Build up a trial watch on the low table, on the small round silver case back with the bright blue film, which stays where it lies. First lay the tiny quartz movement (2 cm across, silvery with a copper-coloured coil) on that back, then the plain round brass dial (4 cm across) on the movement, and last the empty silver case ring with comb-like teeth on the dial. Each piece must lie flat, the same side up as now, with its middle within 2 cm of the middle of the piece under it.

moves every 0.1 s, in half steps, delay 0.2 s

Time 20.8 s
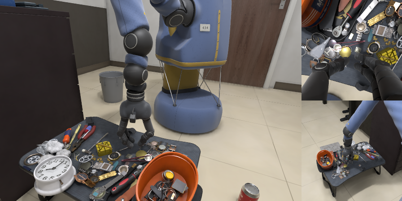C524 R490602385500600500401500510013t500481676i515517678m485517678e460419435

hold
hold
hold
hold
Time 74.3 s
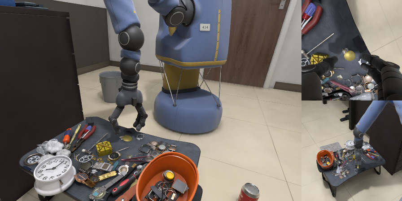C524 R479600409495600501581503558061t500451677i515535678m485535678e448417447

R496502501502462500500t500512500i500494500m500494500
R498502501502462500500t500513500i500496500m500496500e519500484
R496502501501462502500t500513500
R496502499501462502500t500502499i500496499m500497499
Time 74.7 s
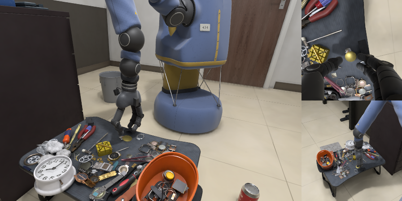C524 R478601409494600501562502578035t500466677i515525678m485524678e452415444

R496502501501464502500t500504500i500499500m500499500
R496502501502464500500t500503500
R498500501502470500500
hold
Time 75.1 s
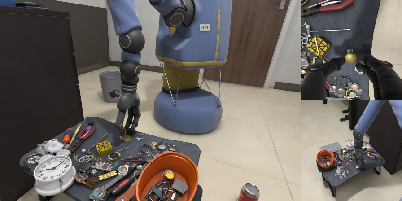C524 R478602408493600501542502591028t500472677i515522678m485523678e455415442

hold
R502496500500500500500
hold
R500500500
R498504500
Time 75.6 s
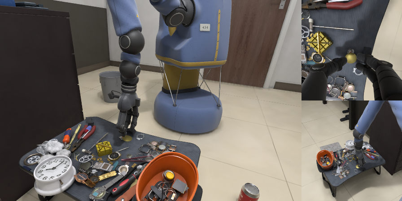C524 R477603408493600501532501595025t500475677i515523678m485523678e456414441

R498508500e503514488
R500508502
R500508502
R500510502
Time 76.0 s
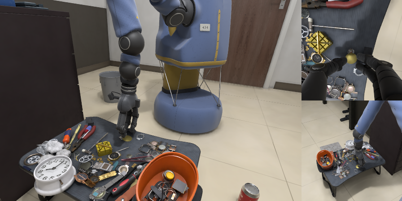C524 R477604408493600501532501595025t500475677i515523678m485523678e457415440

R500510500
R502508500
R502506500
R500506502
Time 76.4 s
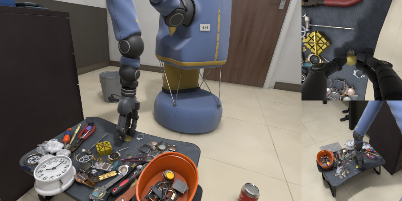C524 R477607408493600501532501595025t500475677i515523678m485523678e457418439

R500504502
R502504500
R502502500
R500502500
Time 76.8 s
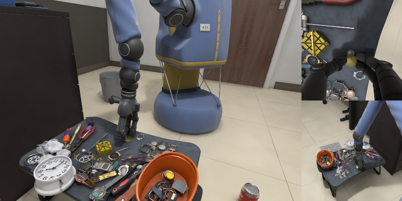C524 R477609408493600501532501595025t500475677i515523678m485523678e456420438

R500496500
R500496500m500501500
hold
hold
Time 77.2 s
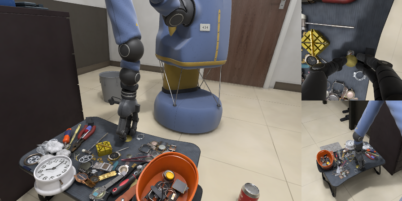C524 R477609408493600501532501595025t500475677i515523678m485523678e456420438

hold
hold
Rt500505500i500495500m500496500
Rt500506500i500494500m500495500
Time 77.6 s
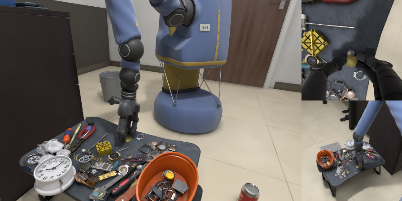C524 R477609408493600501532501595025t500475677i515523678m485523678e456420438

R500498500t500506500i500494500m500495500
Rt500506500i500494500m500495500
Rt500500499i500494500m500495500
Ri500494499m500499499
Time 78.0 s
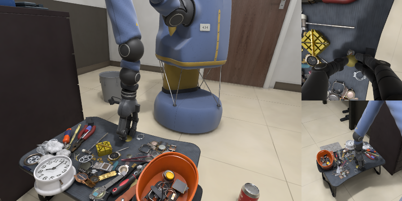C524 R477609408493600501532501595015t500481677i515517678m485520678e456420438

Rt500500499i500494499m500499499
Ri500494499
Rt500501500
Ri500499500
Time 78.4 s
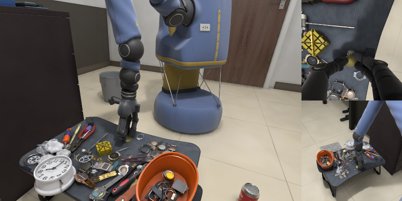C524 R477609408493600501532501595014t500479677i515512678m485519678e456420438

Rt500505498i500497498m500497499
Rm500496499
hold
hold
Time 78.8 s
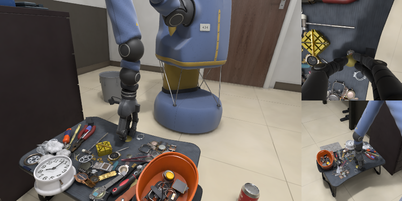C524 R477609408492600501532501595014t500479677i515512678m485519678e456420438

hold
hold
hold
hold
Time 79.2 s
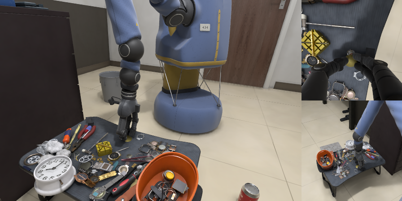C524 R477609408493600501532501595014t500479677i515512678m485518678e456420438

R502496500
R502492500
R500488500499500498500
R500484502498500493500
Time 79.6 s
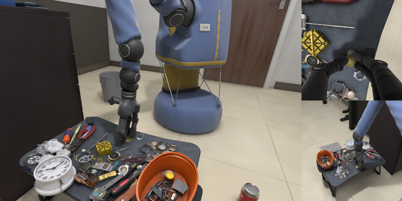C524 R477609408493600501532501595014t500479677i515512678m485518678e456420438

R500484502499500489500
R500486502499500489500
R500490502
hold
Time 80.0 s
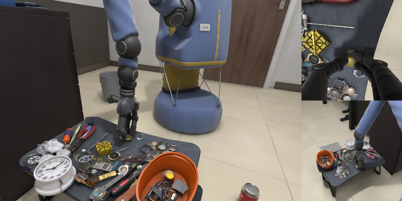C524 R477607408497600500533501595014t500479677i515512678m485518678e452418442

hold
hold
hold
hold
hold
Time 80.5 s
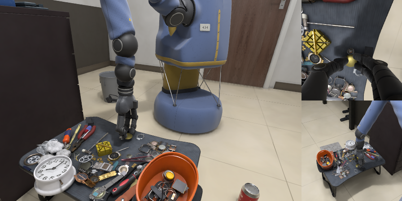C524 R477606408499600500532500595014t500479677i515512678m485518678e450418444

R498498501
hold
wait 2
R493496502
R484496506
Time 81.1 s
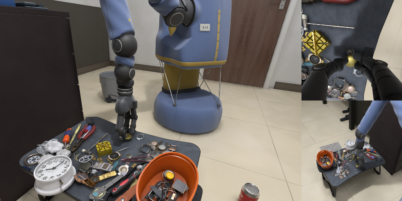C524 R477606408499600500532500595014t500479677i515512678m485518678e450418444

R478498507
R476500506
R478502505
R484502504
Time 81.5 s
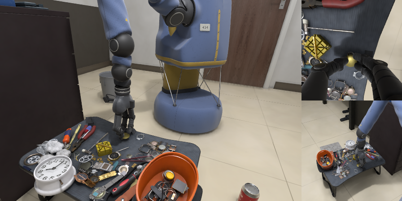C524 R474606409499600500532500595014t500479677i515512678m485518678e449418445

R491504504
R493502502
R498500501
hold
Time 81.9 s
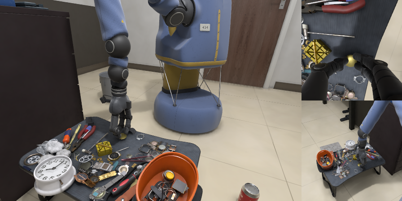C524 R471608410500600500532500595014t500479677i515512678m485518678e447419447

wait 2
R500498500
hold
R500500502
R500500502
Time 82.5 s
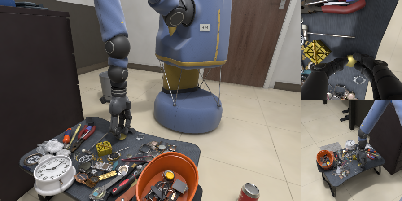C524 R470608410499600500532500595014t500479677i515512678m485518678e446419446

R500500500
R500500500
R500496502
R501496502
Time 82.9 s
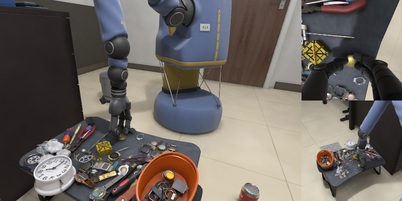C524 R470608410499600500532500595013t500479677i515512678m485518678e446420446

hold
hold
hold
hold
